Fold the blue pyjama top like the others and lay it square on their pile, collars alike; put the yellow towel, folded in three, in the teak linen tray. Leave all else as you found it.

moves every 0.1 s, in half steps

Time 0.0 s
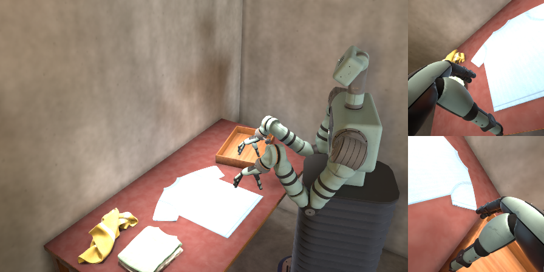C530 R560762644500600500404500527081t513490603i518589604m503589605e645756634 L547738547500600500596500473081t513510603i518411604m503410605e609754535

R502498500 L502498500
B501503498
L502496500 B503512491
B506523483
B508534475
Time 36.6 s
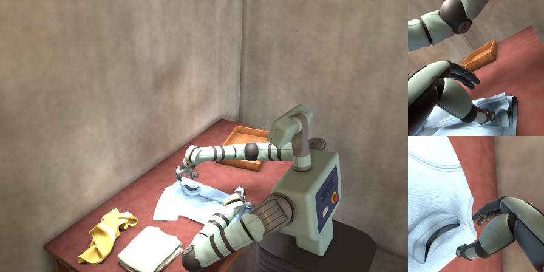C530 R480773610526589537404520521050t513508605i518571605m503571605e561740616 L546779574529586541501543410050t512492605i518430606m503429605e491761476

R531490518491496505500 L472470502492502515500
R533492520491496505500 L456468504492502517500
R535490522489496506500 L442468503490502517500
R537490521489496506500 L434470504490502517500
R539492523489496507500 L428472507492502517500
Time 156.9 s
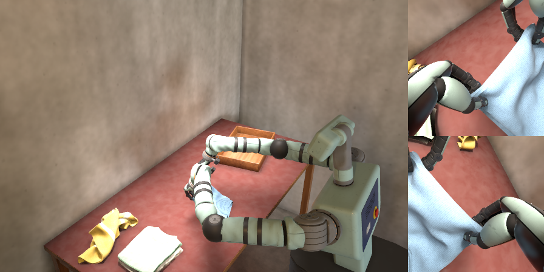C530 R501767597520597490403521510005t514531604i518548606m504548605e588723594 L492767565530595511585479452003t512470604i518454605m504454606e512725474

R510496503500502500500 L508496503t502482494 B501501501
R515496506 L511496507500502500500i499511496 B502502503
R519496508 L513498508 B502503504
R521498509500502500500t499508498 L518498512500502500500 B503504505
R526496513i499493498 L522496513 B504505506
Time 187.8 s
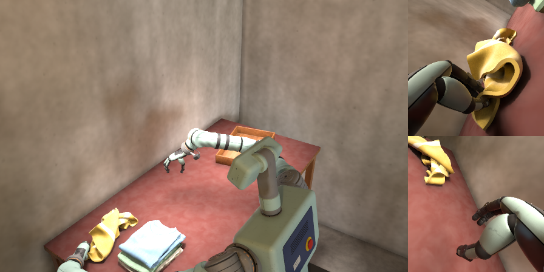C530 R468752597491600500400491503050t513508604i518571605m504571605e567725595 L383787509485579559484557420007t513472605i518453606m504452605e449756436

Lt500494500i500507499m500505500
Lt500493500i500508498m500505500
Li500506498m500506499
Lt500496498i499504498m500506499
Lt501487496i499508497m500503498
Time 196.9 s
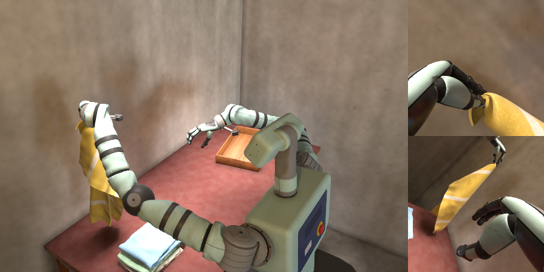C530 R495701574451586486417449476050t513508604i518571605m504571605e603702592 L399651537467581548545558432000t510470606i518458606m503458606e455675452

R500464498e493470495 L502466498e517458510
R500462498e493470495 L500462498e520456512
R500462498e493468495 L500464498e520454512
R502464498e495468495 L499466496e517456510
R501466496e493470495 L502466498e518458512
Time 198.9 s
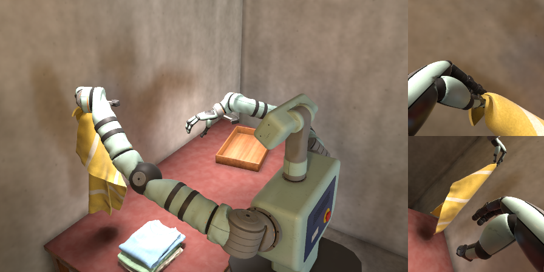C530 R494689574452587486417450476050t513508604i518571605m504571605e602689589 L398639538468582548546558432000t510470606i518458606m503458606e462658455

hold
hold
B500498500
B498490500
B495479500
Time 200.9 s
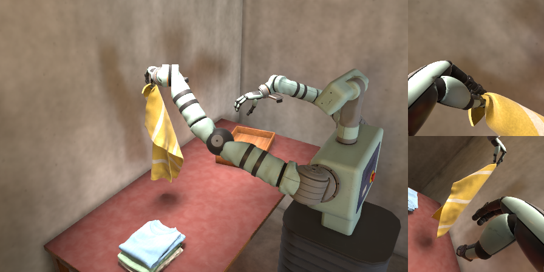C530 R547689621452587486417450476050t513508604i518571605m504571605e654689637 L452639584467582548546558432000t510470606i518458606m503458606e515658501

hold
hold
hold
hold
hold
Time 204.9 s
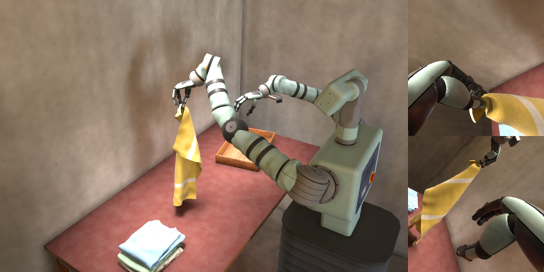C530 R547689621452587486417450476050t513508604i518571605m504571605e655689637 L480660581483597486597514481000t509470606i518460605m503458606e530659521

hold
hold
hold
hold
hold
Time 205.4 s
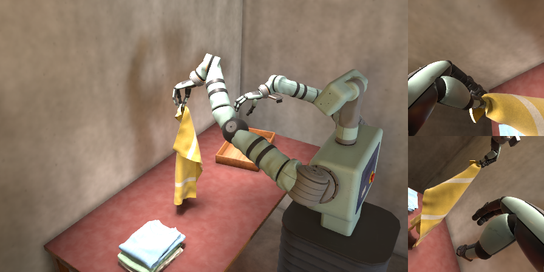C530 R547689621452587486417450476050t513508604i518571605m504571605e655689637 L480660581483597486597514481000t509470606i518460605m503458606e530659521

hold
L501498494
L501498492
hold
hold
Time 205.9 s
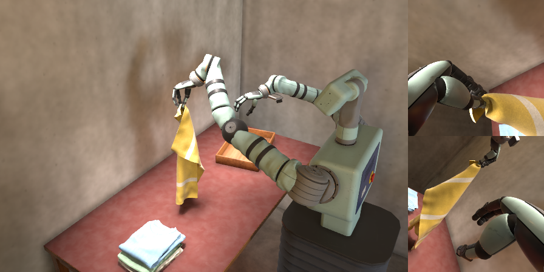C530 R547689621452587486417450476050t513508604i518571605m504571605e655689637 L480660580483597486597514481000t509470606i518460605m503458606e530659521

hold
hold
hold
hold
hold
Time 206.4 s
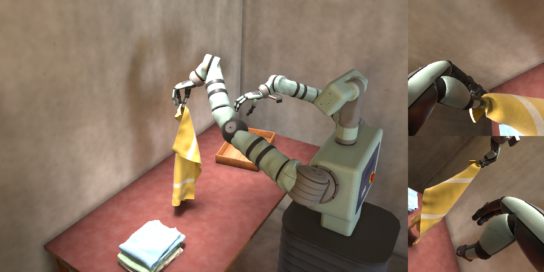C530 R547689621452587486417450476050t513508604i518571605m504571605e655689637 L480660580483597486597514481000t509470606i518460605m503458606e530659521

hold
hold
hold
hold
hold
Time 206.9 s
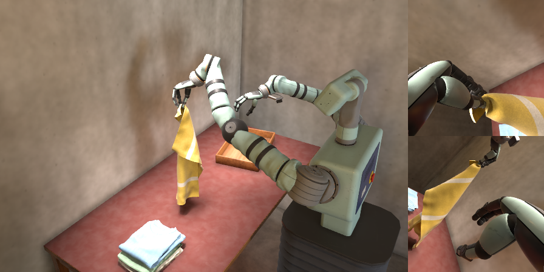C530 R547689621452587486417450476050t513508604i518571605m504571605e655689637 L480660580483597486597514481000t509470606i518460605m503458606e530659521

hold
hold
hold
hold
hold
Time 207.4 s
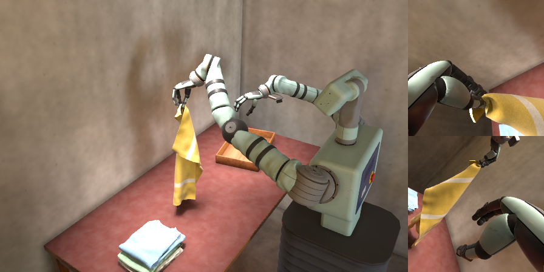C530 R547689621452587486417450476050t513508604i518571605m504571605e655689637 L480660580483597486597514481000t509470606i518460605m503458606e530659521

hold
hold
hold
hold
hold
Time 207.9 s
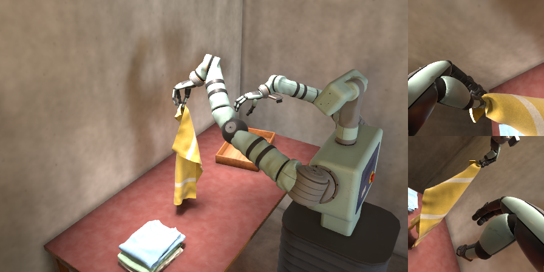C530 R547689621452587486417450476050t513508604i518571605m504571605e655689637 L480660580483597486597514481000t509470606i518460605m503458606e530659521

hold
hold
hold
hold
hold
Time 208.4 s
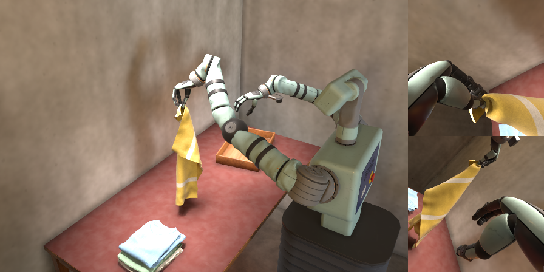C530 R547689621452587486417450476050t513508604i518571605m504571605e655689637 L480660580483597486597514481000t509470606i518460605m503458605e530659521

hold
hold
hold
hold
hold
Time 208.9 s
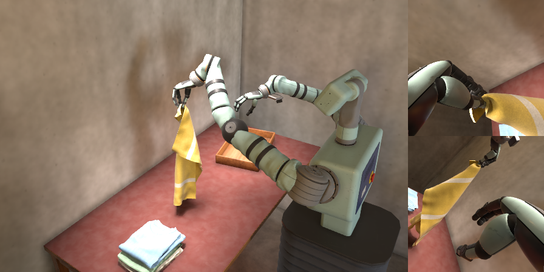C530 R547689621452587486417450476050t513508604i518571605m504571605e655689637 L480660580483597486597514481000t509470606i518460605m503458605e530659521

hold
hold
hold
hold
hold
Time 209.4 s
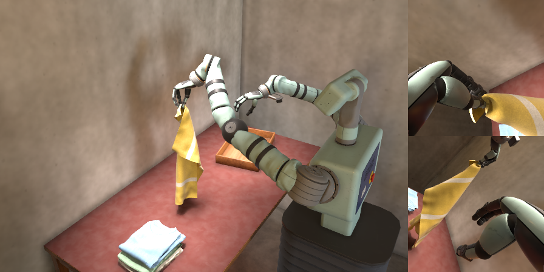C530 R547689621452587486417450476050t513508604i518571605m504571605e655689637 L480660580483597486597514481000t509470606i518460605m503458605e530659521

hold
hold
hold
hold
hold
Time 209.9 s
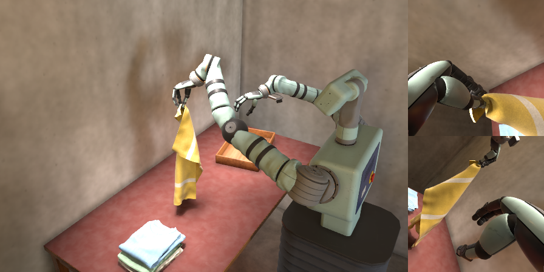C530 R547689621452587486417450476050t513508604i518571605m504571605e655689637 L480660580483597486597514481000t509470606i518460605m503458605e530659521

hold
hold
hold
hold
hold
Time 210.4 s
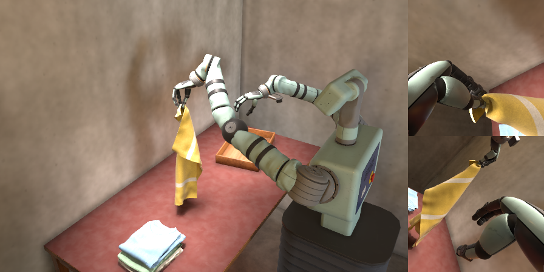C530 R547689621452587486417450476050t513508604i518571605m504571605e655689637 L480660580483597486597514481000t509470606i518460605m503458605e530659521

hold
hold
hold
hold
hold
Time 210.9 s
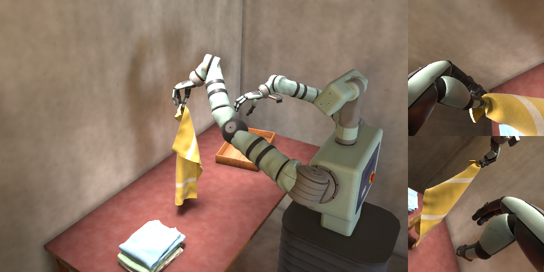C530 R547689621452587486417450476050t513508604i518571605m504571605e655689637 L480660580483597486597514481000t509470606i518460605m503458605e530659521

hold
hold
hold
hold
hold
hold
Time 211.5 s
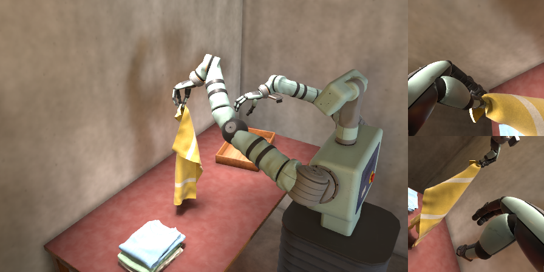C530 R547689621452587486417450476050t513508604i518571605m504571605e655689637 L480660580483597486597514481000t509470606i518460605m503458605e530659521

hold
L505496493500506500500
L507492493500512500500
L507488491500514500500
L507488491500516500500
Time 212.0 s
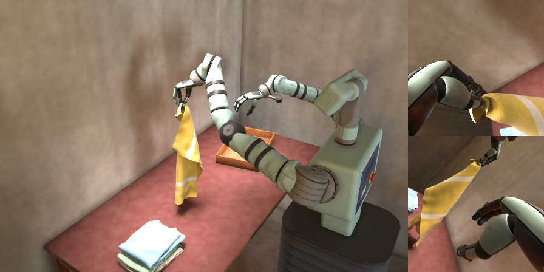C530 R547689621452587486417450476050t513508604i518571605m504571605e655689637 L481659580482597487595514474000t509470606i518460605m503458605e528661519

L507488491500518502500
L507488491500520502500
L509488493500520500500
L509486493502522500500
L509486491502524502500e482506482
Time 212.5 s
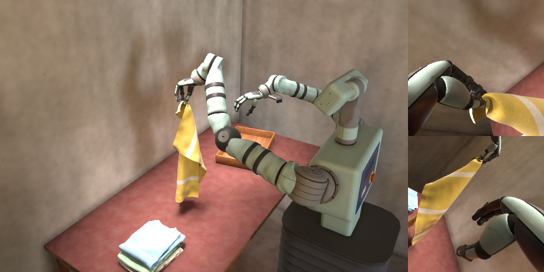C530 R547689621452587486417450476050t513508604i518571605m504571605e655689637 L482656579478597492587516454000t509470606i518460605m503458605e523664516

L509488491500524502500e484506482
L509488491500524500500e486502484
L509490491500526500500
L509490491500528502500
L511494491500530502500
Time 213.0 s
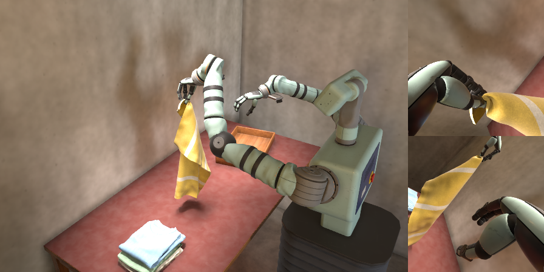C530 R547689621452587486417450476050t513508604i518571605m504571605e655689637 L485654578474597498572518433000t510470606i518459605m503458605e519666511

L511496491500530502500
L509498491502528500500
L509498491502530500500
L509498491502530502500
L511496491502532502500
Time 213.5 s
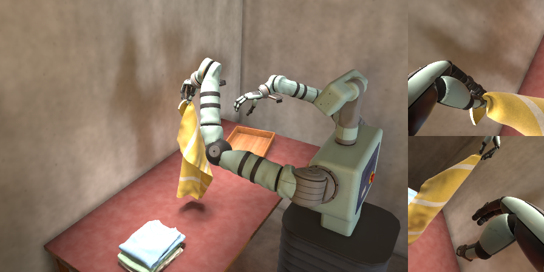C530 R547689621452587486417450476050t513508604i518571605m504571605e655689637 L487654577473596507550520416000t510470606i518459605m503458605e515671506

L511496491502532502500
L511496491502532502500
L511498491500532500500
L511498491500530500500
L509496491502530502500
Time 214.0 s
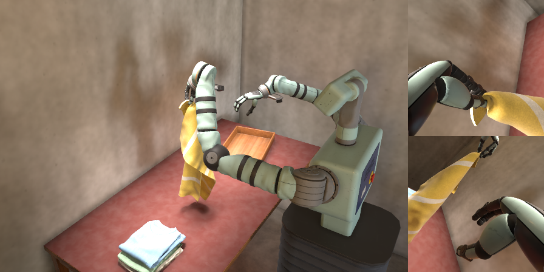C530 R547689621452587486417450476050t513508604i518571605m504571605e655689637 L490654576475596516522521405000t511470606i518459605m503458605e513674503

L509498491502530502500
L511498491502530502500
L511496491502530502500
L511496493502530500500
L509498493500528500500
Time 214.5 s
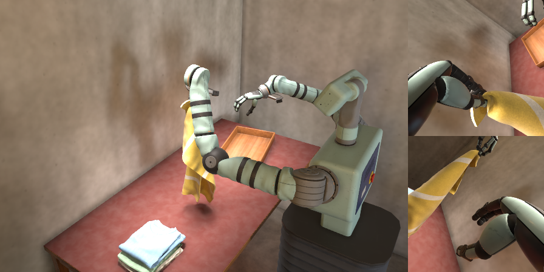C530 R547689621452587486417450476050t513508604i518571605m504571605e655689637 L492654575479595524496523403000t511470606i518458605m503458605e512676502

L509498493500526502500
L509496493502526502500
L509498493502526502500
L507498493500524502500
L507496493500522500500
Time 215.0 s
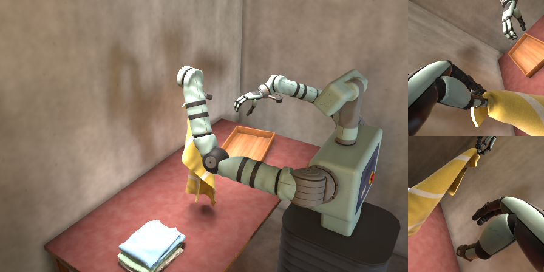C530 R547689621452587486417450476050t513508604i518571605m504571605e655689637 L495654574484594529470524408000t511470606i519458605m503459605e512676502

L509496493502520500500
L507496493502520502500
L507496493500518502500
L507496493500516502500
L505496493502516502500e505496509
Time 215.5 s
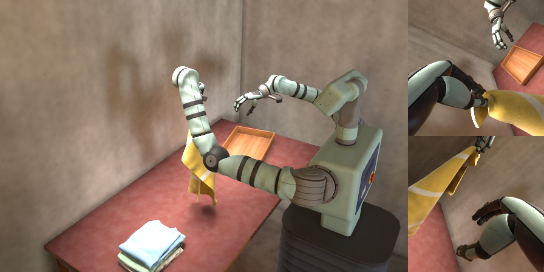C530 R547689621452587486417450476050t513508604i518571605m504571605e655689637 L496654574488594533454524414000t512470606i519458606m503459605e513675503

L505498493502514500500
L505498495500508500500
hold
hold
hold
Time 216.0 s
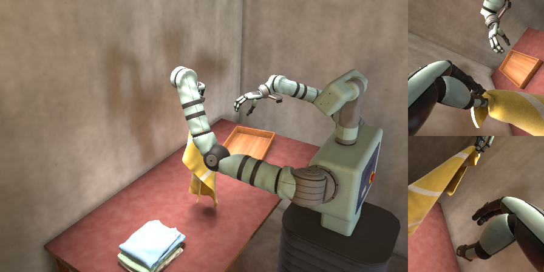C530 R547689621452587486417450476050t513508604i518571605m504571605e655689637 L497654574490594534450524417000t512470606i519458606m503459605e513674504

hold
hold
hold
hold
hold
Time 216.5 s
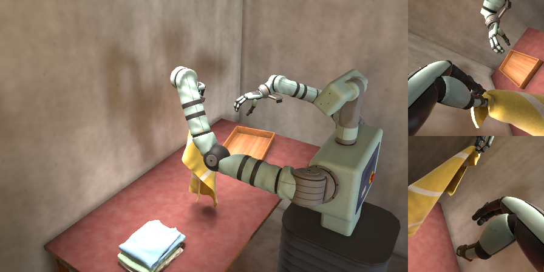C530 R547689621452587486417450476050t513508604i518571605m504571605e655689637 L497654574490594534450524417000t512470606i519458606m503459605e513674504

hold
hold
L502496498
hold
hold
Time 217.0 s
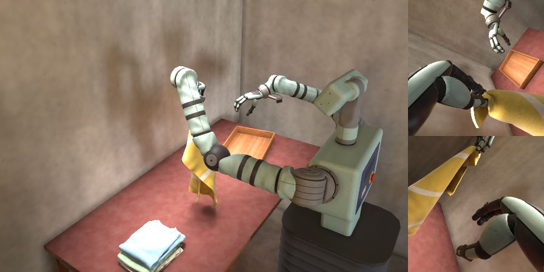C530 R547689621452587486417450476050t513508604i518571605m504571605e655689637 L497654574490594534450524417000t512470606i519458606m503459605e513674504

hold
hold
hold
hold
hold
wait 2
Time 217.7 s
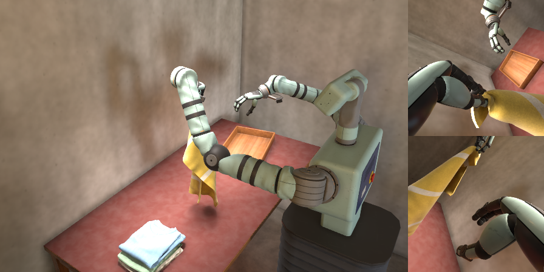C530 R547689621452587486417450476050t513508604i518571605m504571605e655689637 L497654574490594534450524417000t512470606i519458606m503459605e513674504

hold
hold
hold
hold
hold
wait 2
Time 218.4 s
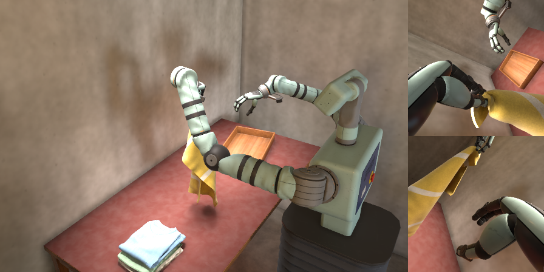C530 R547689621452587486417450476050t513508604i518571605m504571605e655689637 L497654574490594534450524417000t512470606i519458606m503459605e513674504

hold
hold
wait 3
R488494500494502497500t500504500i500497500m500497500
R474490501487504494500t500506500i500495500m500495500
R464488501485506490500i500495500
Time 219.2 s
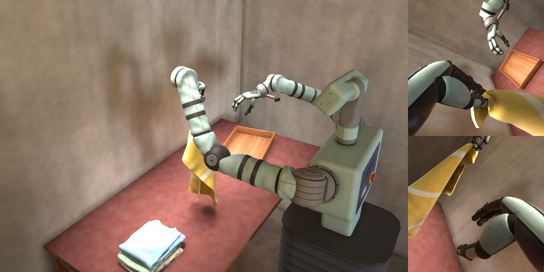C530 R544689622454587482415451479045t513511604i518568605m504569605e651689637 L497654574490594534450524417000t512470606i519458606m503459605e513674504

R458488499482508488500t500504500i500495500m500495500
R456488500480510488500t500503500i500498500m500499500
R453488498478510489500t501508499i500495499m500498500
R449490496476510487500t500501500i500499500m499500500
R447490493474510485500t500506499i500495499m500497499
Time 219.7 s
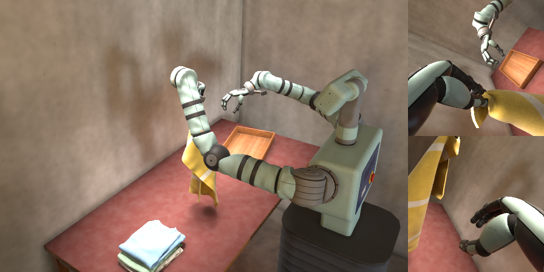C530 R533687622463588469409459494034t513517604i518563605m504565605e636685636 L497654574490594534450524417000t512470606i519458606m503459605e513674504

R446492489472512485500t500497500i500501500m500499500
R446492487472512484500i500501500
R447494483472512484500t500496501
R451496476472514484500
R456498469470514488500
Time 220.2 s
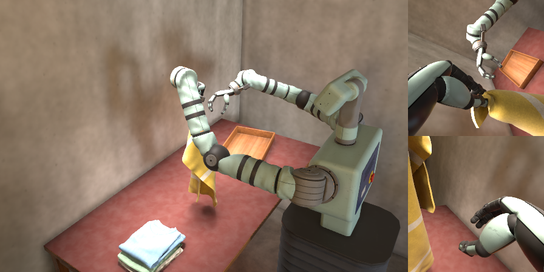C530 R517686617474581447404478514036t513515604i518563605m504564605e620681632 L497654574490594534450524417000t512470606i519458606m503459605e513674504

R459498465473514491500
R461500463475516495500
R463504462475516497500
R465504460476516499500
R464506458478516501500
